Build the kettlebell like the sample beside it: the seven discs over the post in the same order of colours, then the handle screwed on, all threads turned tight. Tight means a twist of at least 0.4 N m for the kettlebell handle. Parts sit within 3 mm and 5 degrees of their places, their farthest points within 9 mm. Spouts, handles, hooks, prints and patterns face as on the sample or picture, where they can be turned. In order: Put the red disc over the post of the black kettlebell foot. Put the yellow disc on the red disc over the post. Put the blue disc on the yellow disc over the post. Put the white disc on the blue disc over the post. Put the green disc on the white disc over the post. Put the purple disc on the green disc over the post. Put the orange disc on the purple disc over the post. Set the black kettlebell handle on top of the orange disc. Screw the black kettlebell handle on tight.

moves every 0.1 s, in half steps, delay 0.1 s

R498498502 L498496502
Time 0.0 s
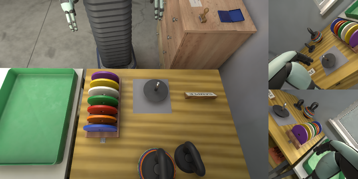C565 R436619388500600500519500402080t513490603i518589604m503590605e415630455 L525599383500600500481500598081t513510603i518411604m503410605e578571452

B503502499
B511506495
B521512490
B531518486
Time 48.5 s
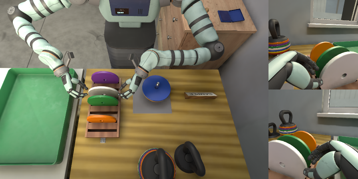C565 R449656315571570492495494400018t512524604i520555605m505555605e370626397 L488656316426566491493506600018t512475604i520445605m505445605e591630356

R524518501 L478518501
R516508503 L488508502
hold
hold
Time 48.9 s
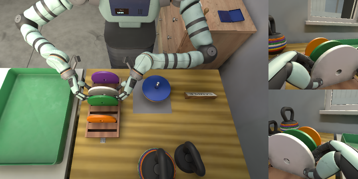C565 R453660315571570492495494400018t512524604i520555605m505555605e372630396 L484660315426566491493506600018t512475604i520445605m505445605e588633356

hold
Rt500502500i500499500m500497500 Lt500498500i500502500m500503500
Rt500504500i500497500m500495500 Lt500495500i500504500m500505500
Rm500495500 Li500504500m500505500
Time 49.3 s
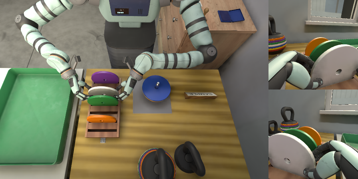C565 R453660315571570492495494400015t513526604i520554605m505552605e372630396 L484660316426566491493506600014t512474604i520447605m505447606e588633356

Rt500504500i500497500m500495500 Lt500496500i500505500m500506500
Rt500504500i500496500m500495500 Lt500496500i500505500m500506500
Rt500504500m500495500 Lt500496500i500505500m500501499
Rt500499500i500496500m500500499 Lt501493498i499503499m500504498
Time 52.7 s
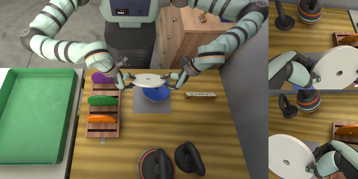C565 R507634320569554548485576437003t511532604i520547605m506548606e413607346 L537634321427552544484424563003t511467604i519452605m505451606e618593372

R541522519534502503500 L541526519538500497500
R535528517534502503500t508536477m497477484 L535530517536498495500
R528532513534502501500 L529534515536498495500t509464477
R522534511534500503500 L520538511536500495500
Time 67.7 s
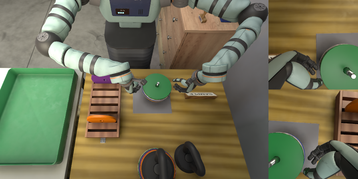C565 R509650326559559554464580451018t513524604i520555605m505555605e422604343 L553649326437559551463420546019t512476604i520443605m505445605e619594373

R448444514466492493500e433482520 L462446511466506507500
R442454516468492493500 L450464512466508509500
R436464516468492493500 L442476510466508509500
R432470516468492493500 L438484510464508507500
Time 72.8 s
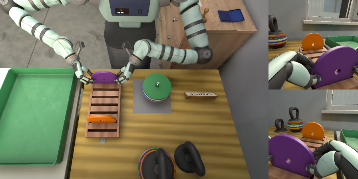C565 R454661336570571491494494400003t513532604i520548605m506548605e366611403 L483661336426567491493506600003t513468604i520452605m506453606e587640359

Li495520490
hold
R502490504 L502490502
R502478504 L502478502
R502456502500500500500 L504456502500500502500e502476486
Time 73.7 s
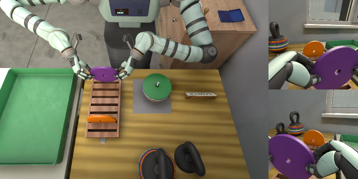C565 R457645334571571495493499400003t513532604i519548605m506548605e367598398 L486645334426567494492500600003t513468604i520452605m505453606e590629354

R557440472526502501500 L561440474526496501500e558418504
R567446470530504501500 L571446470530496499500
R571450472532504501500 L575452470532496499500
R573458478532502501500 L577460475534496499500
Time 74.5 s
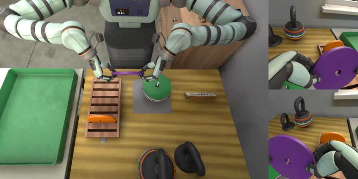C565 R488631326569567527489547412003t512532603i519548605m506548605e390599360 L517631326427564523487453587003t512468604i521452605m506452606e614602366

R570504500534504503500 L572504498536498497500
R566506500534504501500 L568506498536496497500
R562508500534504501500 L564510500536496497500
R556512500534502503500 L558516500536498497500t508463476i495521489m498523486
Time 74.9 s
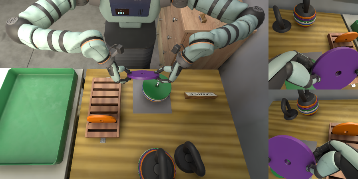C565 R503633325569559542486569429003t511533603i519548605m505549605e406599349 L532633326427556538484431571003t512468604i521452605m506452606e619598373

R550516500534502503500 L552520498536498497500
R544520501534502503500 L546522499536498495500
R538524501532502503500 L540526501536498495500
R532528501532502503500t508535478i496479489m499479486 L532530501536498495500
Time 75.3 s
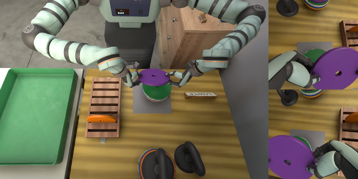C565 R514638325568547556483585450003t511533603i519548605m505549606e419601344 L542638326427546552482415550003t512467604i520452605m505452606e619599373

R524532501534502503500 L524534501536500495500
R518532501532502503500 L518536501534500495500
R512532502528502503500 L512534500528498495500
R506524504520502503500 L506526502522498497500
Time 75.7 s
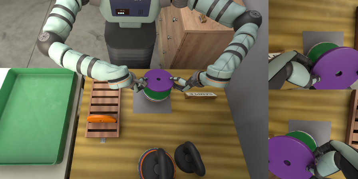C565 R518646325567533566480594473003t512533603i520548605m505549605e429607342 L547646325428533561479406527003t512467604i520452605m505451607e615602368

R502514504514500502500 L502516504516500497500m498524484
R500504504 L500508504508500498500
hold
hold
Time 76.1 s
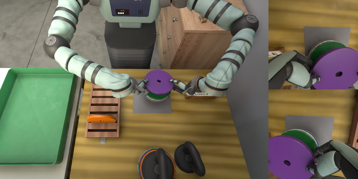C565 R519648325567529568480596479003t512533603i520548605m505549605e431609342 L548648326428529564479404520003t512467604i520452605m505451607e614603367

hold
R498500502 L498498502
R498504502 L498502502
R496506504 L496506502
R496506504 L496508504
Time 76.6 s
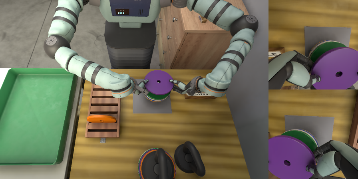C565 R519649325567530568480596479003t512533603i520548605m505549605e431609342 L548649325428529563479404520003t512467604i520452605m506451607e614604367

R498508502t508534478m499478485 L498508504
R498508502 L498508502
L498502502500500498500
R498496504
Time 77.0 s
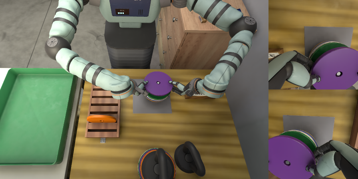C565 R519652325567530568480596479003t512533603i520548605m505549605e431611342 L548652325428529563479404520003t512467604i520452605m506451607e613605366

hold
hold
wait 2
L496496504
L494496504t509464477i495522488m498525483
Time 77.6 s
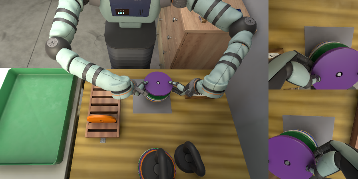C565 R519652325567530568480596479003t512533603i520548605m505549605e431611342 L548652325429529563478404520003t511467604i520452605m506451607e613605366

hold
hold
R500494504496500506500t507530484i496481491m499480488 L494492504496500494500t508468481i496519490m498522486
R500494504490500512500t503513495i498492497m500491496 L494494504490500488500t503485495i498508497m499510496
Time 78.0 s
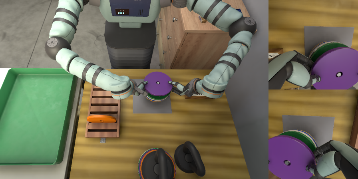C565 R519652325566532568478595478003t512533603i520548605m505549605e431610342 L547653326429531563476405521003t512467604i520452605m505451607e613605366

R502494506483500517500t500499500i501500500m500499500 L494494504483500485500t500501500i501500500m499500500
R502494508481500519500i501501500m500501500 L494492506481500481500i501499500m500499500
R500494508481500519500t501498500i501501500m499500499 L494494506481500479500t501502500i500499500m500499499
R498498506483500517500t501497500i500501499m499500499 L498496504483500481500t501503500i500499500m500500499
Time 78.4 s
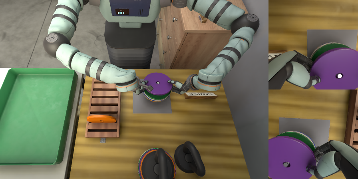C565 R519653326561549562466587465008t511532603i521551606m505553607e433604341 L547653326435549558464413533008t511469604i521449606m505448608e614602367

R490500502488500510500t501494500i500503499m500502498 L506498504490500488500t501505500i500497499m500497499
R484500503t501494501i499503499m500503499 L514502502t501507500i500495499m500496498
R482500503i499503499m501501498 L516502501i499495499m500496498
R480500501t500497501 L516500503i499496499m500497497
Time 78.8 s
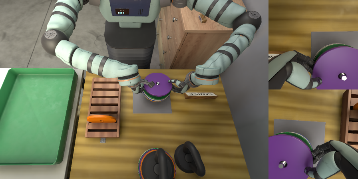C565 R517654326559554560462584461017t512526604i521556605m505556605e432602341 L549654326437554556460416537018t512475604i521445605m505445606e615601368

R476502501i499500500 L518502503t501501501
R476500503t500499500i499500500m500499500 L518498503i499497500m500501500
R480486503494500498500 L512480502492500500500
R480470501486498496500i500499500 L502460500484502503500i500500501m500502501
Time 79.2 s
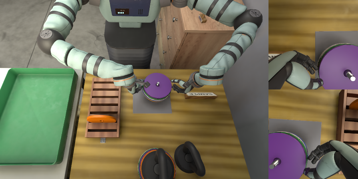C565 R512653326559555559462583459018t512524604i520556605m505555605e428602342 L553653326437556554460417539020t513476605i519442604m505444605e617600371

R470456495476494495500 L490448496476506505500i501503501
R458450487470492493500e452482512 L476442489468508507500
R447452472468494493500e446490516 L459454479464508509500
R439460458466494493500 L445470472464508509500
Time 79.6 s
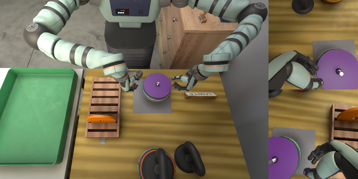C565 R504644322560564548468574441018t512524604i520555605m505555605e416597345 L548643323437564544466426559018t513476605i520445605m505445605e619596373

R434468448466492493500 L439480468464508507500
R432470442466492493500 L437482466464508507500
R430472442466492493500 L433486464464508509500
R428476444466492491500 L431492462462506509500
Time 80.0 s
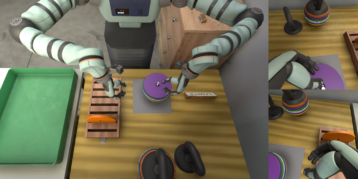C565 R489638308561572534476557421018t512524604i520555605m505555605e403598351 L534640314436570530475443578018t513476605i520445605m505445605e615600367

R426484448466494491500 L431498462462506509500e467544467
R422490450466494493500 L429500460464508509500
R420496451466494493500 L429502458464508509500
R420502451466494493500 L427504458462506509500
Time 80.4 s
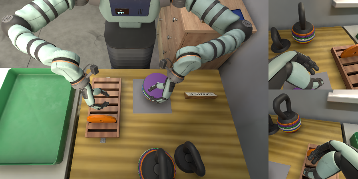C565 R472636296564575518484536408018t512524604i520555605m505555605e391603359 L519640304432572515483466592018t513476605i520445605m505445605e607609360

R423506456466492493500 L427508458464506509500
R425510460466492493500 L429510458464506507500
R431520470466494491500 L431522460466506507500
R439534482466494491500 L433538460472504507500
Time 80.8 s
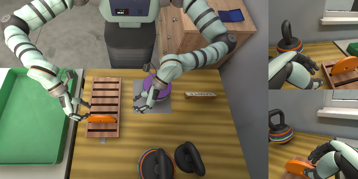C565 R455640286568574502490511401018t512524604i520555605m505555605e383610368 L502643294429570500490490599018t513476605i520445605m505445605e596620355

R458552493472494493500 L437552462476504507500
R474564499478496497500 L443558466480504505500
R490558502486498498500 L459548475486502502500
R500544504494498498500 L475530485492500502500
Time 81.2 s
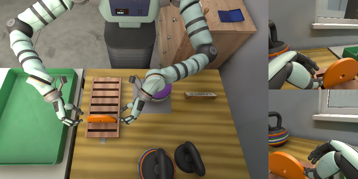C565 R448653284570571492494495400018t512524604i520555605m505555605e380620375 L490654286426567492494504600018t513476605i520445605m505445605e584632353

R504522504 L492516494
hold
hold
hold
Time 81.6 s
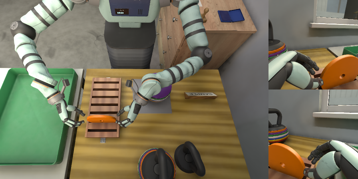C565 R448656285571570492495494400018t512524604i520555605m505555605e380622375 L488656285426566491493505600018t513476605i520445605m505445605e582633353

hold
L500496502
L502496502
L504496502
L504496502
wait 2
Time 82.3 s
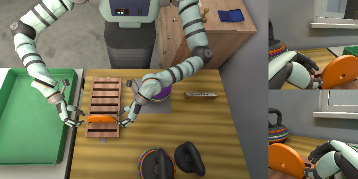C565 R449656285571570492495494400018t512524604i520555605m505555605e380622375 L489656285426566491493505600018t513476605i520445605m505445605e582633353

R516510501 L488508502
R528522501 L474520503498500500500
R528524503 L472524501
R524518503 L478518503
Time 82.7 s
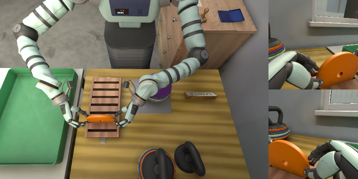C565 R453660284571570492495494400018t512524604i520555605m505555605e383625373 L484660285426566491493506600018t513476605i520445605m505445605e577636353

R514508504 L488508502
L498500502
hold
R502496502
hold
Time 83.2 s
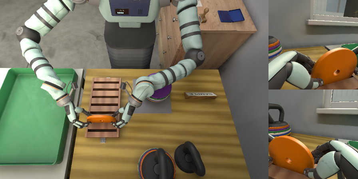C565 R454662285570570492495494400018t512524604i520555605m505555605e384627373 L482662285426566491493506600018t513476605i520445605m505445605e576637353

hold
hold
L504498504
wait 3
R502496502t500504500i500496500m500496500 Lt500494500i500505500m500505500
hold
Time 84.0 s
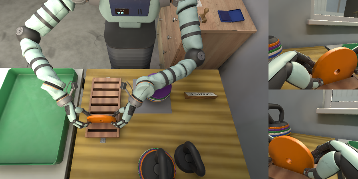C565 R454662285570570492495494400018t512524604i520555605m505555605e384627373 L483662285426566491493506600018t513476605i520445605m505445605e576637353

Lt500494500i500506500m500505500
Rt500504500i500496500m500496500 Lt500494500i500506500m500505500
Ri500496500m500496500 Lt500494500i500503500m500501500
Rt500503500i500496500m500496500 Lt501484494i498508497m500506497
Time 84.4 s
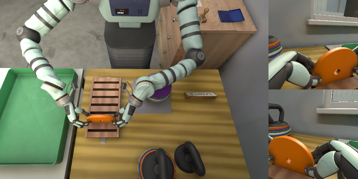C565 R454662284570570492495494400009t512529604i520550605m505550605e384627373 L483662285426566491493506600007t513470605i521451606m505451606e576637353

Rt501500500i500501500m500501500 Lt504470483i496515492m499513492
Rt502516494i499494497m499494497 Lt506461473i495521489m499519488
Rt504530484i497486493m499487492
Rt506538476i496480491m499481489 Li496522489m499520489
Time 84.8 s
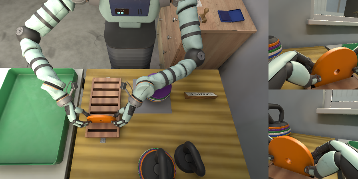C565 R454662284571570492495494400005t513531604i520549605m505549605e384627373 L483662285426566491493506600003t513467604i520451605m504451605e576638353

Rt505536477i496481491 L502496502
Ri496480490
hold
hold
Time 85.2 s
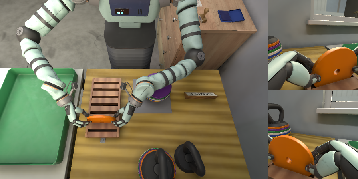C565 R454662284571570492495494400003t513532603i521548605m504548604e384627373 L483662285426566491493506600003t513467604i520451605m506451605e576638353

hold
hold
hold
R504494504
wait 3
R502482502 L502482504
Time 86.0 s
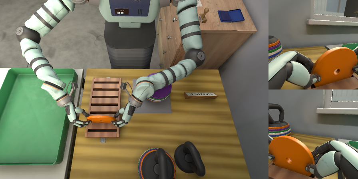C565 R455662285570570492494494400003t513532603i521548605m504548604e384627373 L483662285426567491493506600003t513467604i520451605m506451605e576638353

R502466502 L502466502
R506442504500502500500 L504442502502500500500e507462484
R512422504504502500500 L512420502504500500500e511448480
R526416499510500500500 L526416499510498500500e519442481
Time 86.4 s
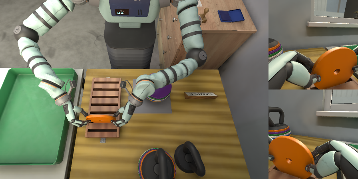C565 R455654284570571492494495400003t513532603i521548605m504548604e383621372 L483654284426567491493505600003t512467604i520452605m506451605e578631351

R542424493516502501500 L544424495518498499500e526436485
R560434486524504501500 L560434488526496501500e530434489
R572438486530504501500 L572440484530496501500
R576448496532504501500 L576448494532496499500t507463476m498520487
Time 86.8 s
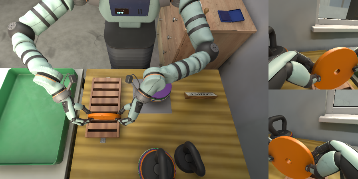C565 R465639282570571502492510401003t512532603i521548605m504548605e391612360 L493639282426567500490489599003t512467604i520452605m506451605e585617349

R574456510532504501500 L574456510534496499500
R571470530530504501500 L571468532532496499500
R568482548528504503500 L568480548530496497500
R566490560528504503500 L566492560530496497500
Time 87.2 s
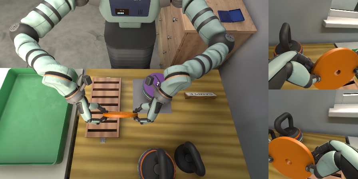C565 R481632286570570517488534407003t512532603i521548605m504549605e401605352 L509632286426566514487466593003t512467604i519452605m505451605e595608352

R564496566530504503500i495480489m500481488 L564498566532496497500
R564502568530504503500 L564502568532496497500
R564504568530502503500 L562504568532498497500
R562506566532502503500 L560508566534498497500
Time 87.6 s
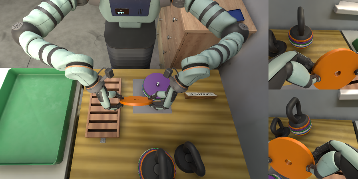C565 R496632300569566530484554417003t511533603i519548605m504549605e409600348 L524632300427563527483446582003t511467604i519452605m505451605e607604360

R560510564534504503500 L560510564536498495500
R556514560534504503500 L556514560536498495500
R550516554534502503500 L550518556536498495500
R544520549534502505500 L544522549536498495500
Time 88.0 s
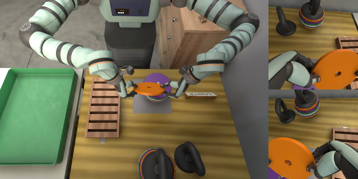C565 R508635312568559543481571432003t511533603i519548605m505549605e416599345 L535635312428557539480429567003t511467604i519452605m505450605e614601366

R537524543534502505500 L537526543536498495500i496521489m499522486
R531528535534500505500t508534479i497480490m499479487 L529530535538498493500
R525532527534500505500 L523532527536500493500
R517530519532502503500 L515534520532500495500
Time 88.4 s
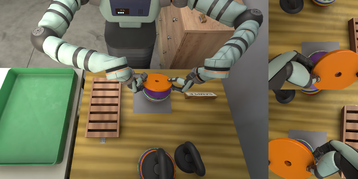C565 R517642323566547559477587457003t510533603i519548605m505550605e428602342 L545642323429545554476413542003t510467604i520452605m504450605e616600369

R510528514526502503500 L508530514528500495500
R504520510518500503500 L502520510520500495500
R502508508510500502500 L500512508512500498500
R500500506504500500500 L498506506506500498500t510464477
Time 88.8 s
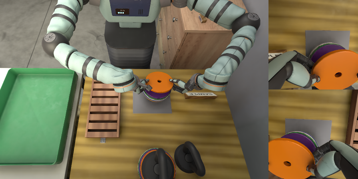C565 R520648325566537566474593474003t510534603i519548605m506550605e432606342 L547648325430536561474407526003t510467604i520452605m504450605e614602367

hold
hold
hold
R496500502t509533479m498478486 L494502504
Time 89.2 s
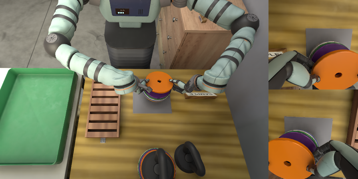C565 R520648325566536566475593475003t510534603i519548605m506550605e433606342 L547648325430536562474407524003t510467604i520452605m504450606e614602367

R494502504 L492504506
R494502504 L492504504t511464477m499523485
R496502504 L494504504
R498504504 L496506504
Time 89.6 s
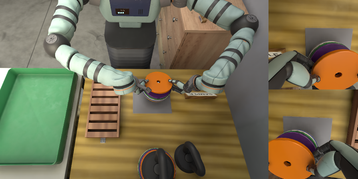C565 R519650325566536566475593475003t511533603i519548605m505550605e432607342 L547650326430536562474407524003t511467604i520452605m505450605e614603367

R498504502 L496506502
hold
hold
R500502502496500504500t507526486i497484493m499483490 L494504502496500494500t508471484i496516492m498518489
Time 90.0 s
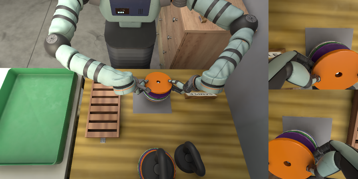C565 R519650326566536566475593474003t511533603i519548605m505550605e432608342 L547650326430536562473407524003t511467604i520452605m506450605e614604366

R500500504490500508500t502510497i499495498m500494497 L494504502492500490500t503489496i499506498m499507497
R500500504486500512500t501500500i501501500m500501500 L494502504490500488500t500501500i500499500m500499500
R500498504484500515500t501499500m501502500 L494502504487500484500i501499500m500498500
R500498504484500515500t501499500i501502500m500502500 L496502504487498484500t501501500i500498500m500498500
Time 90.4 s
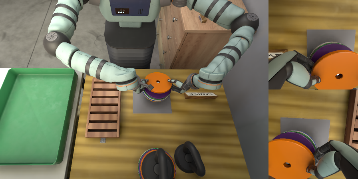C565 R519651326562547563467588467007t510531603i519550605m505551606e434604341 L546651326434547559465412532007t510469604i520451605m506450606e614602367

R498498502486500512500t501498500i501502500m500502500 L500502502488500486500t501501500i500498500m500497500
R492498502t501496499i500503499m500504499 L508502502492500492500t501506500i500495500m500493500
R486498502496500502500t501496500 L514504504t501507500i500494499m500492499
R482498501t500498500i500501499 L518504503t502506500i500496500m500491499
